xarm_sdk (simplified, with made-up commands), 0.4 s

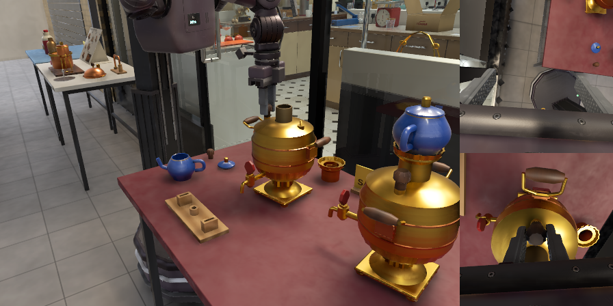R 515 -241 244, 1 0 -100, 11 99 0, 26. L 343 262 462, 33 -28 -90, -42 -90 13, 110. Base. Camera 932 -1118 540, -48 78 -40, 86 51 -4
right.set_servo_cartesian([514.9, -240.7, 243.9, -180.0, 0.7, 173.5])
right.set_gripper_position(202)
left.set_servo_cartesian([342.6, 261.5, 462.2, 172.1, -24.6, -21.6])
left.set_gripper_position(850)
base.move(0.0, 0.0, 0.0)

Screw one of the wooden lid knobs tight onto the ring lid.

right.set_servo_cartesian([514.2, -240.6, 242.3, -180.3, 0.6, 173.8])
right.set_gripper_position(311)
left.set_servo_cartesian([342.7, 260.9, 462.4, 172.1, -24.5, -21.6])
base.move(-0.1, -0.1, 0.0)
